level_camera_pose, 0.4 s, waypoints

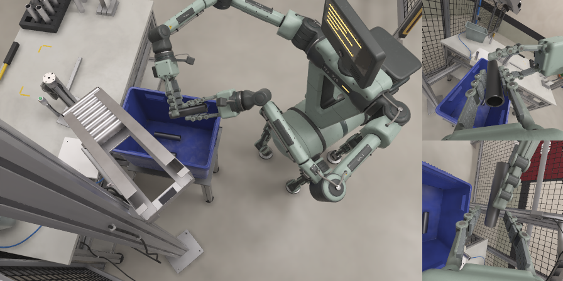R -144 966 497, 20 56 -81, -17 -79 -59, 56. L -101 956 484, -92 39 2, -21 -55 81, 29. Camera 2049, -3 93 37, 100 3 0
R464741374520556419483421441056 L475739371408539502479445581029

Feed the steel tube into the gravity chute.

R459740385517563424485426435056 L475737371408539501478446581000
